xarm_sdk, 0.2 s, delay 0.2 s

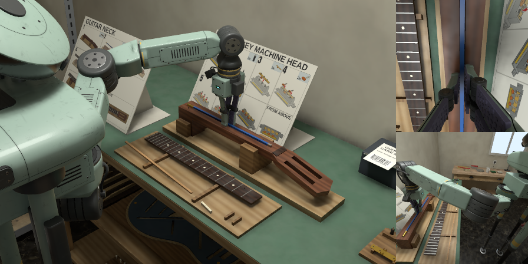R 775 73 981, 0 0 -100, 100 2 0, 6. Base. Camera -161 -802 1718, 58 62 -52, 73 -68 0
arm.set_servo_cartesian([775.3, 72.7, 980.8, 179.9, 0.0, 90.9])
arm.set_gripper_position(39)
base.move(0.0, 0.0, 0.0)

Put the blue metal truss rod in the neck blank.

arm.set_servo_cartesian([775.3, 72.7, 979.8, 179.9, 0.0, 90.9])
arm.set_gripper_position(156)
base.move(-0.1, 0.1, 0.0)
